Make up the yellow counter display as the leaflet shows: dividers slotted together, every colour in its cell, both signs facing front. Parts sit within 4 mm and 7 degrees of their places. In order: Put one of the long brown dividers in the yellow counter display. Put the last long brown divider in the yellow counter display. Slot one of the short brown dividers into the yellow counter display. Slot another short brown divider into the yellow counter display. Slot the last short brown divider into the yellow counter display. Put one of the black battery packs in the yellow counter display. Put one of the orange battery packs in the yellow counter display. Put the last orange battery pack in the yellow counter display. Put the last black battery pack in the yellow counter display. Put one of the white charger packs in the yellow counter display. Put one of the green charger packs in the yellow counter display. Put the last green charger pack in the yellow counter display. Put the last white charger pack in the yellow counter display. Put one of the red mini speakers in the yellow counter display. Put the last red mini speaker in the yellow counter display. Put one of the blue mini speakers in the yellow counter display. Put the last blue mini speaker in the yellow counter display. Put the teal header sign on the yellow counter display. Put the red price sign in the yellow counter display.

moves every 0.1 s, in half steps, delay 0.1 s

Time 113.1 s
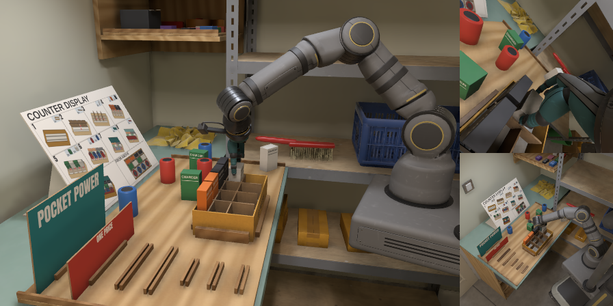C518 R504588489500600500521500598035t513505605i513569605m506537553e570508479

R477402536500466500500t500498500m500499506e540472505
R465422559500446500500t500501500m500499506
R453458575500432500500m500500505
R449490585500424500500t500498500i500503500
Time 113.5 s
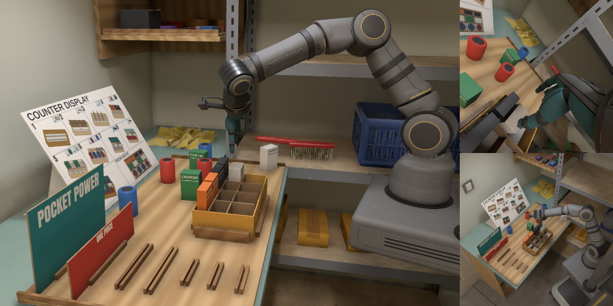C518 R501573494500600500506500600042t513502605i513576605m506536559e576504479

R446514586500422500500t500498500
R446526587499420502500
R446530587501420503500
R446532587501418503500e506538570
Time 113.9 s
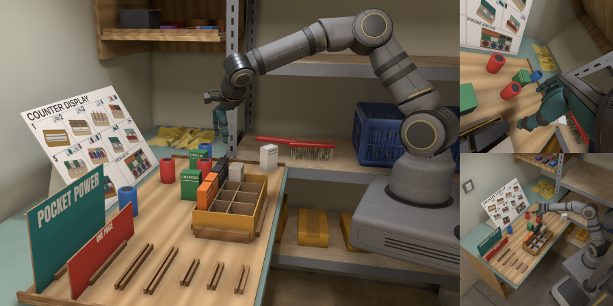C518 R492573507501600499463501593044t512500605i513578605m506536562e579504485

R446534586501418503500e501554581
R444534587499418502500
R445536585499420502500
R448540582499426502500
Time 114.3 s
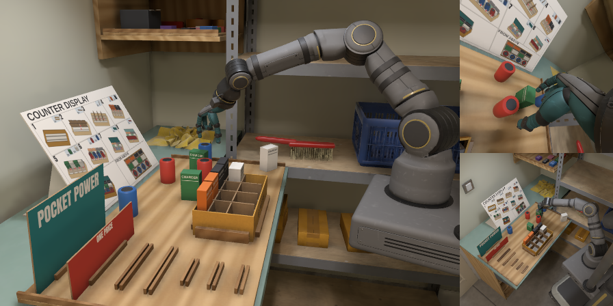C518 R483578521501600500425501566044t512500605i513578605m506536562e579512497

R463546562500446504500
R479546541500466504500
R492534518
R498518505500494500500
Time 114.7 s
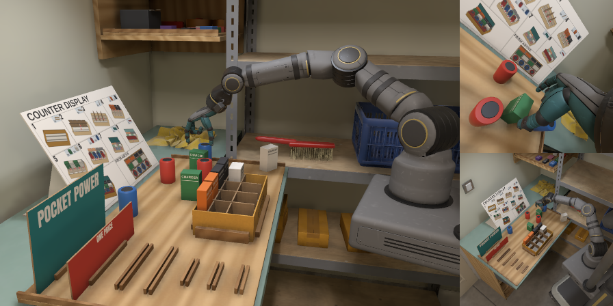C518 R476585532500600500407500537045t512500605i513578605m506536562e577526508

R499506502
hold
hold
hold
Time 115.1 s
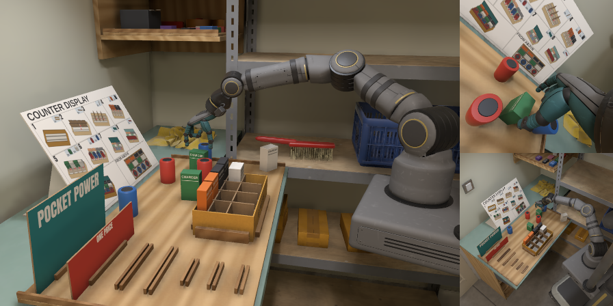C518 R475588533500600500406500535045t512500605i513578605m506536562e576528509

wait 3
R500514500
R500528500t500502500i500497500
R501540498t500504500i500495500
R501540498t500504500i500495500
R501530498t500504500i500495500
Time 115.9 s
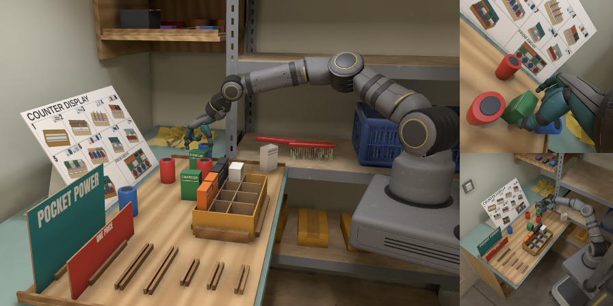C518 R475591533500600500406500535042t512502605i513576605m506536562e576529509

Rt500504500i500495500
R500504500t500504500i500495500
Rt500503500i500495500
Rt500503500i500495500
